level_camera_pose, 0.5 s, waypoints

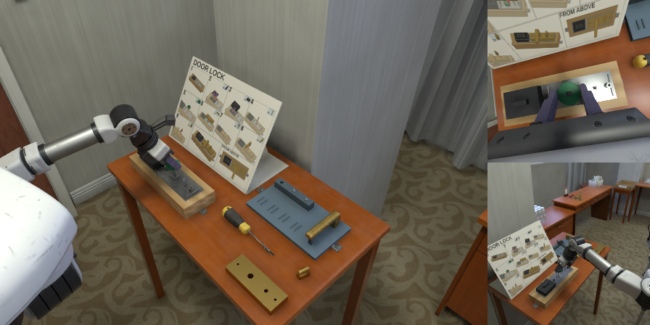R -240 755 888, 35 89 31, 66 0 -75, 42. Base. Camera 865, -2 65 76, 100 4 0
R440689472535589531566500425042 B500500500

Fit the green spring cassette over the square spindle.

R440692472535589531566500425032
